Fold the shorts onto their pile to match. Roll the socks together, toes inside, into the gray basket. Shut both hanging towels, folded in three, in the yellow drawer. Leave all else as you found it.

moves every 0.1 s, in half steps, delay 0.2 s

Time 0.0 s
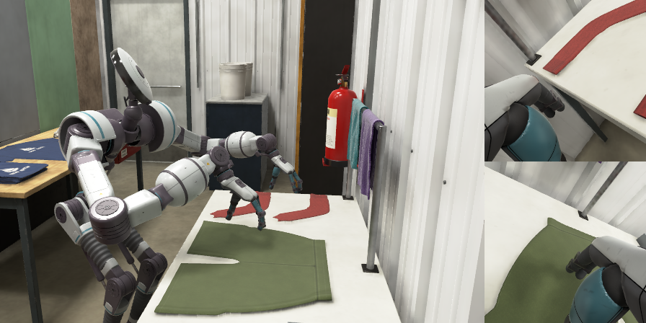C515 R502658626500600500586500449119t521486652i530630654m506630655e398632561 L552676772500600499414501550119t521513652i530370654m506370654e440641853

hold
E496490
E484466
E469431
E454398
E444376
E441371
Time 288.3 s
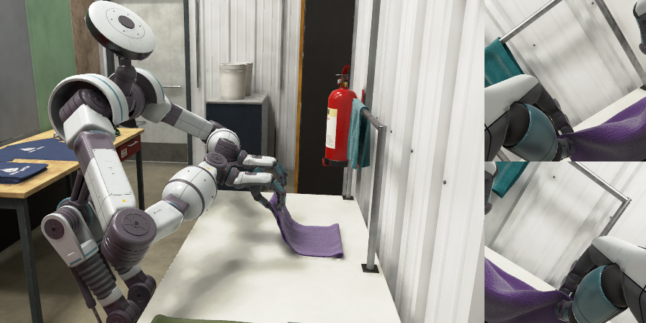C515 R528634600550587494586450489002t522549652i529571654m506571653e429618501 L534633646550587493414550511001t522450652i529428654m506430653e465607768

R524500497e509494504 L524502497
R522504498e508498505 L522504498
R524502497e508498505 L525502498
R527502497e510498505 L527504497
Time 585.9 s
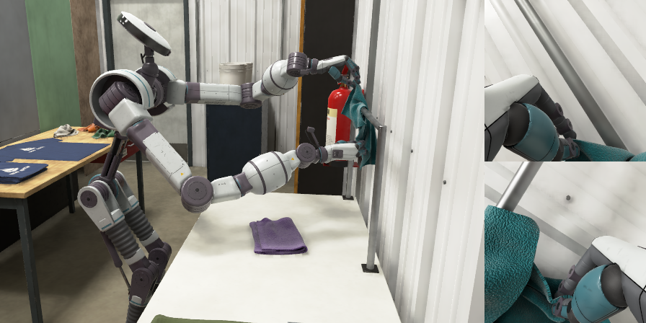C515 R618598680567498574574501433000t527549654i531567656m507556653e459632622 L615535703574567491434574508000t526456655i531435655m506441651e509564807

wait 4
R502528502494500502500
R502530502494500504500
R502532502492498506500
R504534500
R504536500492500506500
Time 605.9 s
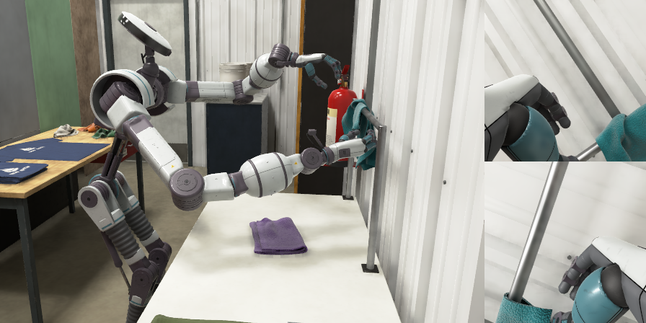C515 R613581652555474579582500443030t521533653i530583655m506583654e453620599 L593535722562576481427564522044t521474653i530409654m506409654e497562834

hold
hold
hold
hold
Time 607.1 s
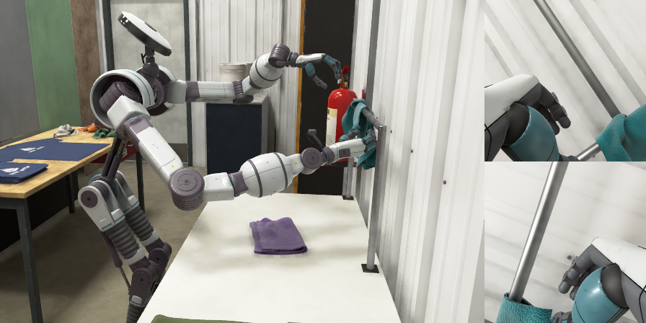C515 R613581652555474579582500443030t521533653i530583655m506583654e453620599 L593535722562576481427564522044t521474653i530409654m506409654e497562834

hold
hold
hold
hold
hold
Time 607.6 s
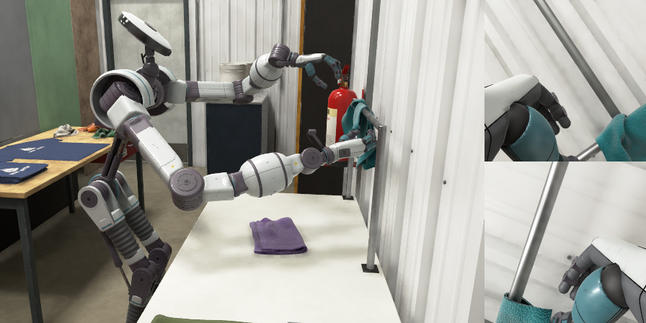C515 R613581652555474579582500443030t521533653i530583655m506583654e453620599 L593535722562576481427564522044t521474653i530409654m506409654e497562834

R504498492498500502500t500501500i500499500m500499500
R508494486496502502500t500504500i500496500m500496500
R510490482496504502500t501506499i500496499m500498499
R508492488496504504500t500501500i500499500m500499500
R508490490494502504500t500501500i500499500m500499500
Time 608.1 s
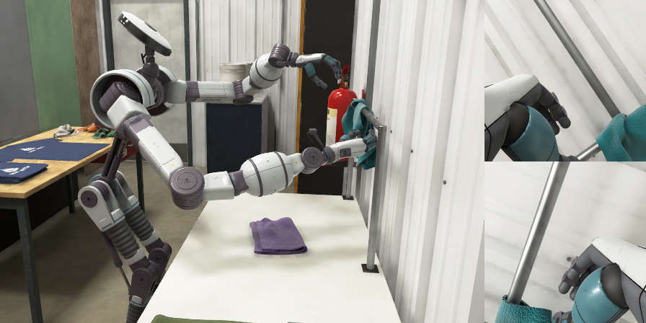C515 R614580651556475579582500442027t521534653i530582655m506582654e454618597 L593535722562576481427564522044t521474653i530409654m506409654e497562834

R508486492494502504500t500508498i500494499m500497499
R508486494494504504500t500499500i500499500m500499500
R504486500494504506500t500501500i500499500m500499500
R502482510t500496502i500503501m500500501
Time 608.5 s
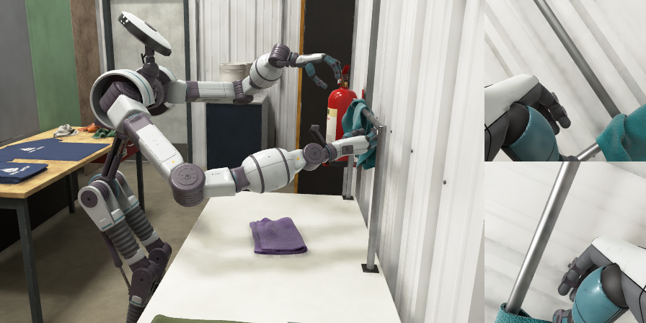C515 R616579648558479579581500441020t522539652i530578654m506580654e455614595 L593535722562576481427564522044t521474653i530409654m506409654e497562834

R502476518496500502500t500498501
R504482528
R506486530498500502500
R504496532498502502500
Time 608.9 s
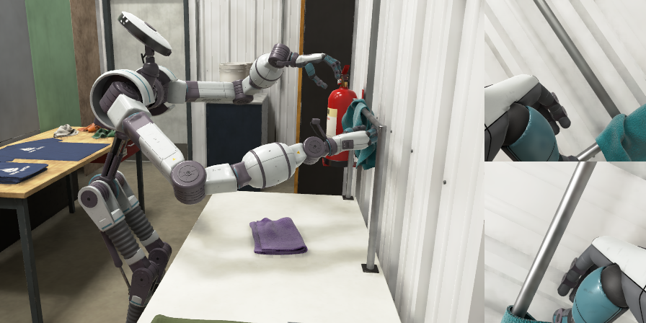C515 R616575650560483579580500440021t521537653i530579655m506579654e456611594 L593535722562576481427564522044t521474653i530409654m506409654e497562834

R504496530
R504500530
R504500530500502500500
R504500530
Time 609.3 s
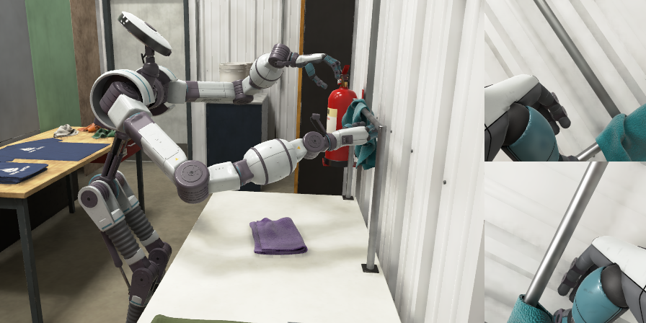C515 R617574656560485578579500439022t521537653i530579655m506579655e458613598 L593535722562576481427564522044t521474653i530409654m506409654e497562834

R504500528500502500500
R504498528500502500500
R502500524
R502500524500502502500e508506516
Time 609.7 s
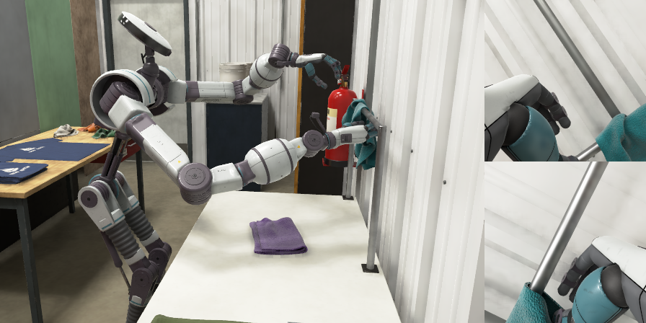C515 R618573662561485578579500438022t521537653i530579655m506579655e460616603 L593535722562576481427564522044t521474653i530409654m506409654e497562834

R502500520
R502500520498502500500
R504502518
R502502514
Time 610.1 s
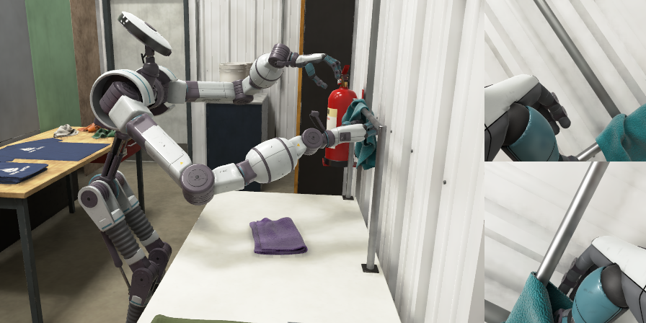C515 R619573667562486577578500437022t521537653i530579655m506579655e462618606 L593535722562576481427564522044t521474653i530409654m506409654e497562834

hold
hold
hold
hold
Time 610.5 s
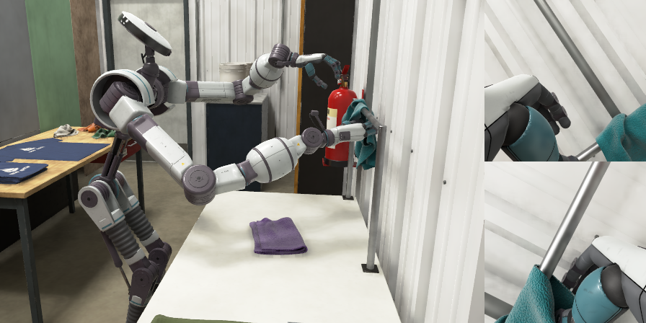C515 R619574669563486577577500437022t521537653i530579655m506579655e462619609 L593535722562576481427564522044t521474653i530409654m506409654e497562834

hold
hold
R500500506
R500500510t500502500i500498500m500498500
R500500510t500505500i500495500m500495500
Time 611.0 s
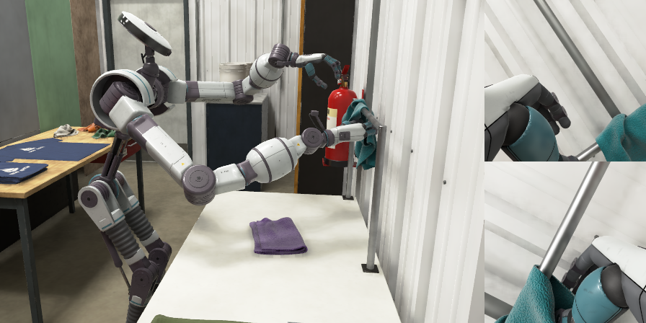C515 R619574669563486577577500437022t521537653i530579655m506579655e462619609 L593535722562576481427564522044t521474653i530409654m506409654e497562834

Rt500505500i500494500m500495500
Rt500505500i500494500m500495500
Rt500505500i500494500m500495500
Rt500504500i500494500m500495500
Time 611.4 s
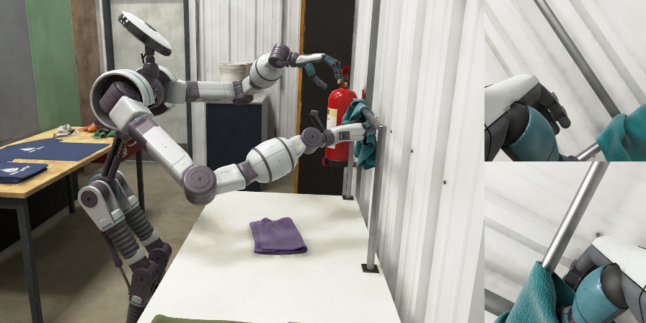C515 R619574671563486577577500437012t522542653i530574655m506574655e463620610 L593535722562576481427564522044t521474653i530409654m506409654e497562834

Rt500505500i500494500m500495500
Rt500505500i500494500m500495500
Rt500505500i500493499m500495500
Rt500507500i500493499m500494500
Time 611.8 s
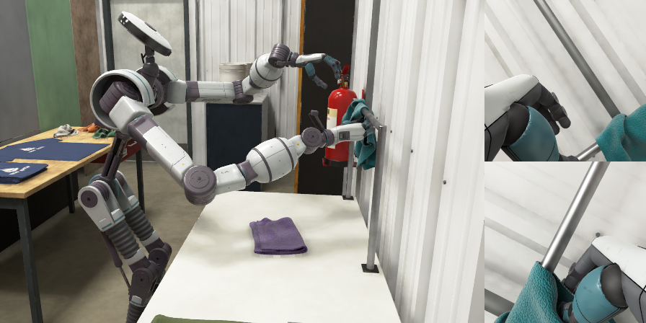C515 R619574671563486577577500437001t522546654i530568655m506568655e463620610 L593535722562576481427564522044t521474653i530409654m506409654e497562834

Rt500504499i500495499m500498500
Rt501518494i499486495m500494497
Rt503531488i498478491m501490495
Rt504540482i498472487m501487493
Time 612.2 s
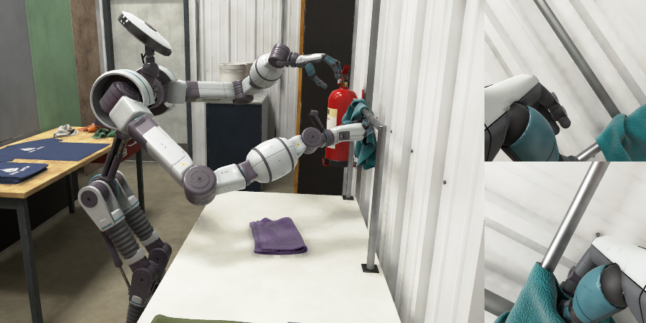C515 R619574671563486577577500437000t521546655i530566656m506564656e463620610 L593535722562576481427564522044t521474653i530409654m506409654e497562834

Ri496474488
hold
hold
R500508500498502502500i498474488
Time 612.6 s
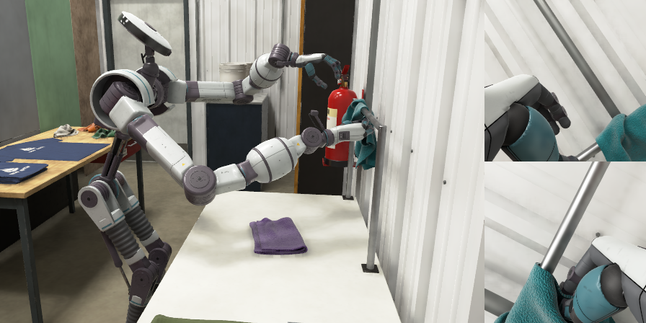C515 R619574671563486577577500437000t520549654i530564655m505562654e463620610 L593535722562576481427564522044t521474653i530409654m506409654e497562834

R498516500
R496522502496504504500
R498524502496506504500
R498524504494506506500
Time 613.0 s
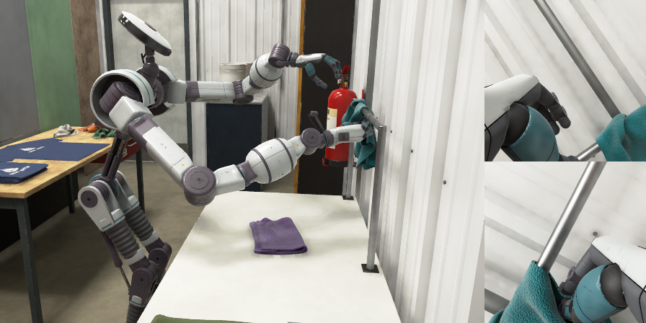C515 R619576671564487576577500436000t520549654i531564655m505562654e462620610 L593535722562576481427564522044t521474653i530409654m506409654e497562834

R498530504494506506500
R496530502494506506500
R496534504494506506500e492514506
R496532504494506506500e494512506
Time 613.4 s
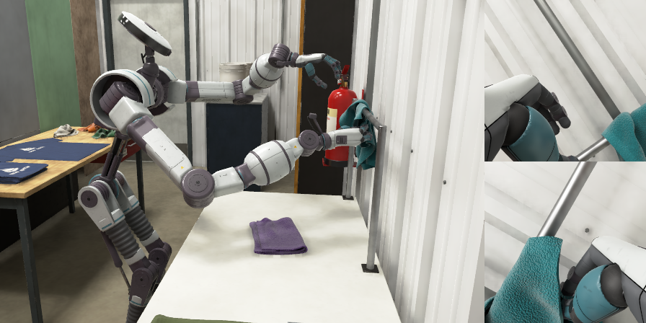C515 R618581671567493574574500433000t520549654i531564655m505562654e461623612 L593535722562576481427564522044t521474653i530409654m506409654e497562834

R498534504492508506500e494512508
R498536506492508508500e496512508
R498534508492508510500e498508506
R498536510490506512500e498506506
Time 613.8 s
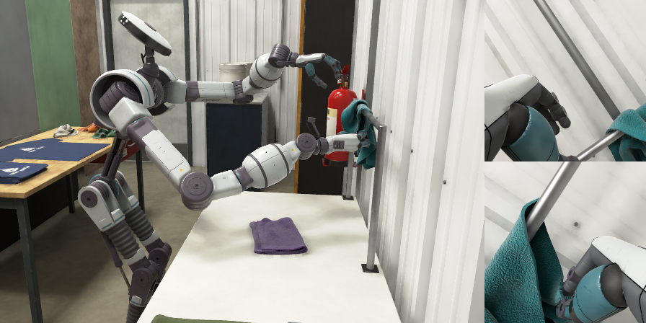C515 R618588672571499570570500429000t520549654i531564655m505562654e459626614 L593535722562576481427564522044t521474653i530409654m506409654e497562834

R498534512490506510500e500504508
R498534514492506510500
R498534514492506510500
R500530514492506510500
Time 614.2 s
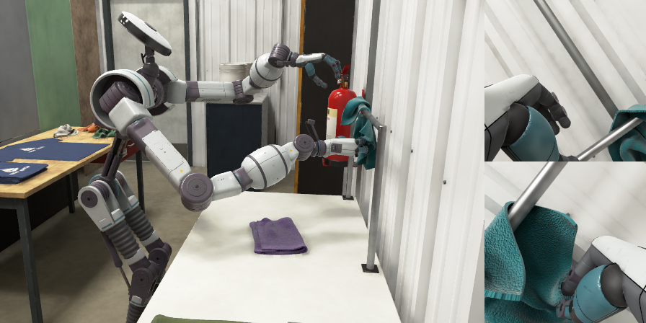C515 R617596674574509567567500426000t520549654i531564655m505562654e459628615 L593535722562576481427564522044t521474653i530409654m506409654e497562834

R502528512492506510500
R500526514492504508500
R500524514494504508500
R500522514494504506500
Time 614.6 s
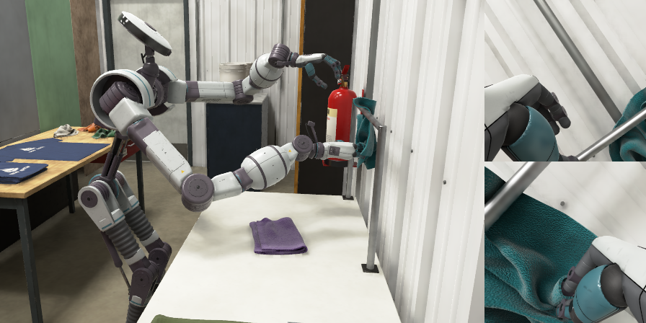C515 R617602676576517563564501423000t520549654i531564655m505562654e459629618 L593535722562576481427564522044t521474653i530409654m506409654e497562834

R502520512494504506500
R502518510494504506500
R500516508496504506500e506496502
R500510506e504496498
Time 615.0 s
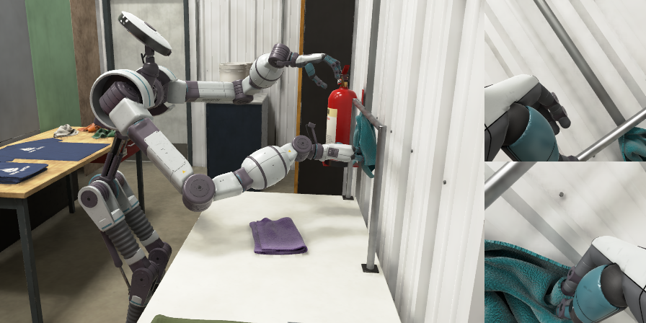C515 R617606679576523560562500422000t520549654i531564655m505562654e460630620 L593535722562576481427564522044t521474653i530409654m506409654e497562834

R500504502498500502500e502498498
hold
hold
hold
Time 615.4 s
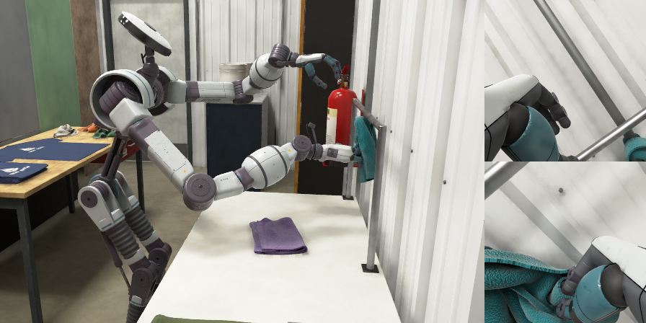C515 R617608679577525559561500421000t520549654i531564655m505562654e461630621 L593535722562576481427564522044t521474653i530409654m506409654e497562834

hold
hold
hold
hold
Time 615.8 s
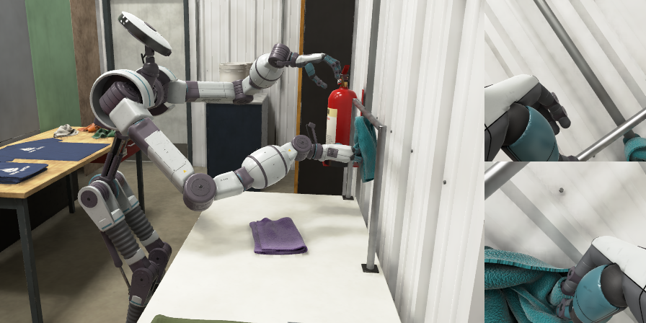C515 R617608680576526559561500421000t520549654i531564655m505562654e461630621 L593535722562576481427564522044t521474653i530409654m506409654e497562834

hold
hold
hold
hold
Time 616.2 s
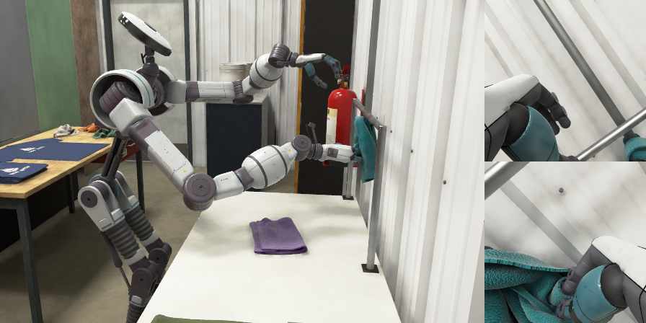C515 R617608680576526559561500421000t520549654i531564655m505562654e461630621 L593535722562576481427564522044t521474653i530409654m506409654e497562834

hold
hold
hold
hold
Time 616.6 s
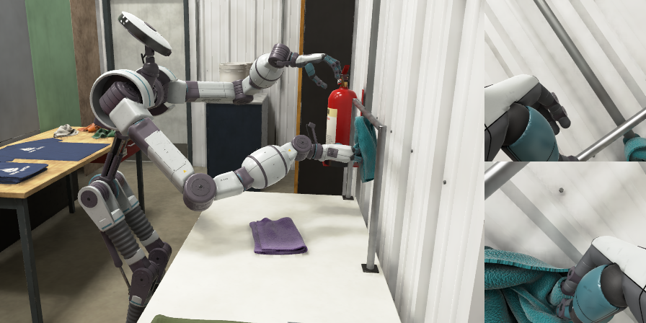C515 R617608680576526559561500421000t520549654i531564655m505562654e461630621 L593535722562576481427564522044t521474653i530409654m506409654e497562834

hold
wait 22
R502506502
R502508504500502500500
R502512508500504500500
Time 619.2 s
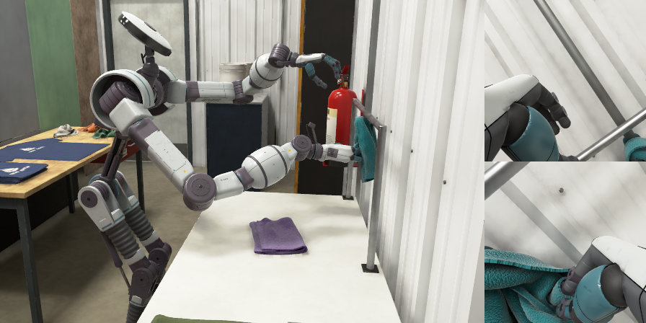C515 R617608680576526559561500421000t520549654i531564655m505562654e461630621 L593535722562576481427564522044t521474653i530409654m506409654e497562834

R502514510500504500500
R504516510500504500500
R504514508500504500500
R502514506498504500500
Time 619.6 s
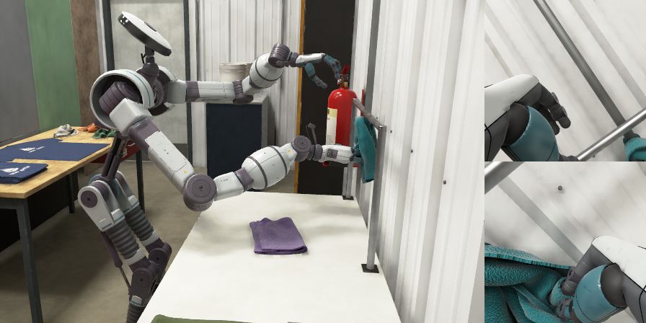C515 R618609681578525558560500420000t520549654i531564655m505562654e461631623 L593535722562576481427564522044t521474653i530409654m506409654e497562834

R502512506498504500500
R502512504
hold
hold
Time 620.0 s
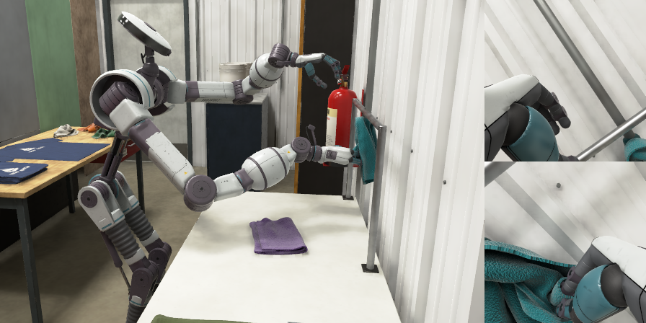C515 R618611682579525556557500418000t520549654i531563655m505562654e461633626 L593535722562576481427564522044t521474653i530409654m506409654e497562834

R502508500
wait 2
R502512500
R502518500
R502522500
R502526500e496502498
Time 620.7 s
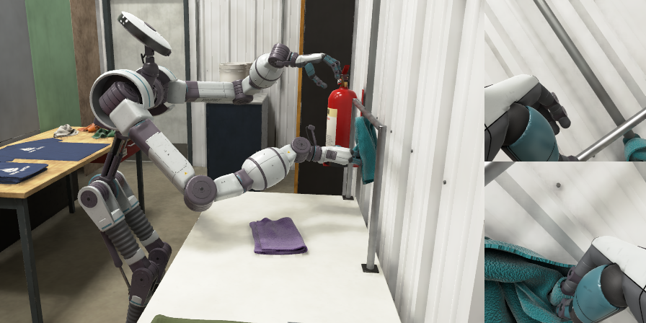C515 R618611682580525555557500418000t520549654i531563655m505562654e461633627 L593535722562576481427564522044t521474653i530409654m506409654e497562834

R502526500
R502526500
hold
R502522500
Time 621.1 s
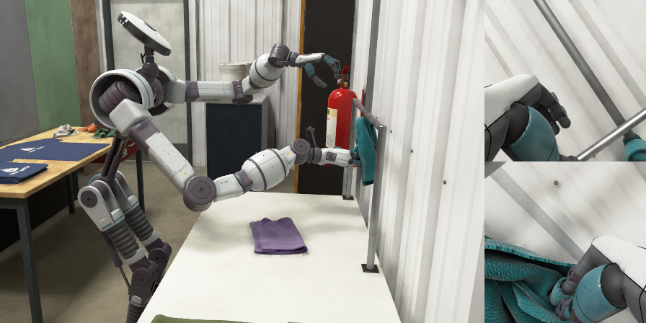C515 R618612682580524555557500418000t521549654i531563655m505563655e460633627 L592535722562576481427565522044t521474653i530409654m506409654e497562835

hold
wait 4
L504512504494498498500t500497500i500501500m500501500
R504518500 L502520506488498496500t500495500i500504500m500504500
L502528510484498496500t500496500
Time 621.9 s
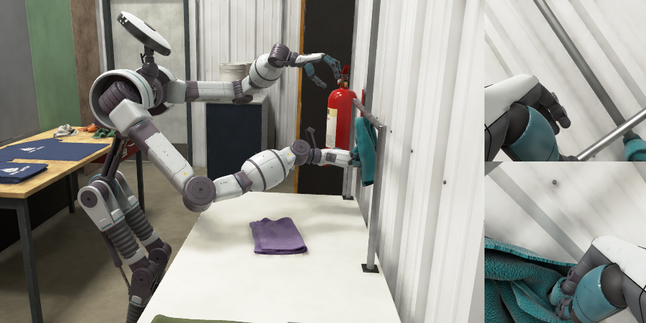C515 R618613682580524555557500418000t521550654i531563655m505563655e460634627 L592535722562576481427565522044t521474653i530409654m506409654e497562834

R504516500 L502526510482496496500t500501500i500500501m500500501
L502528510482496496500t500495499i500502500m500501500
R502516498 L502528508482496494500t500499500i500501500
L502532510480496494500t500498500i500503500
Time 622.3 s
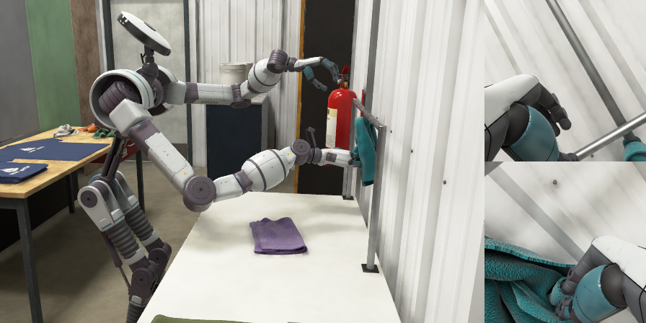C515 R618613682580524555557500418000t521549654i531563655m505563655e460634627 L592539724564572475428568514038t521471653i530412655m506412654e495568837

R502514500 L502534508478496494500t501494499i500506499m500503499
L502534510478496494500t500500501i500501500m499500500
R502514500498498502500 L504536510478496494500t500502500m500500501e480550508
R502514498 L502538508476494492500t499504501m500500501e478556506
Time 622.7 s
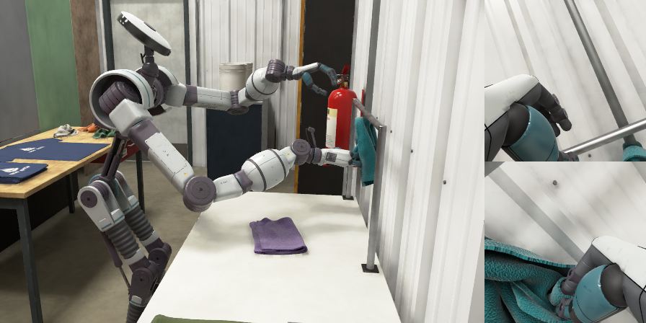C515 R618613682580524555557500418000t521549654i531563655m505563655e460634627 L592544725568566467431572503032t522467653i530416655m506414654e491578840

R502512498 L502540506472494492500t500502500e478564500
R502510500 L502542506472494492500
R502510500 L504544506470494492500
R504508500 L502542504470494494500
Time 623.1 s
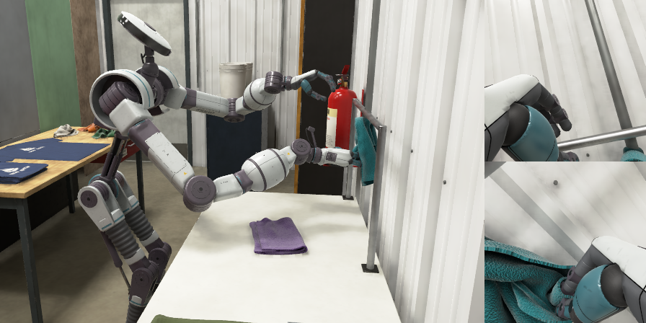C515 R618612682579524556558501418000t521549654i531563655m505562655e460633626 L591550727572556459435575487034t521469653i530415655m506414655e487589841

R502510498 L504546502468494498500
R502508498498498502500 L506542500468496502500
R502508498 L506544498468498508500e482554478
R502504498 L508540498468498510500e484544478
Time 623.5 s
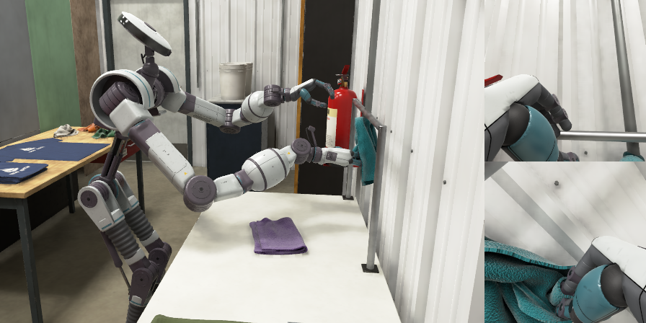C515 R618612682579525556558501418000t521549654i531563655m505562655e461633626 L592558728576543451439573469034t521470653i530415655m506414655e482604838

L510542500468498512500
R502504500 L512542498468498512500
R502506500498498500500 L514542496468498512500
R502502500 L516538496470498512500
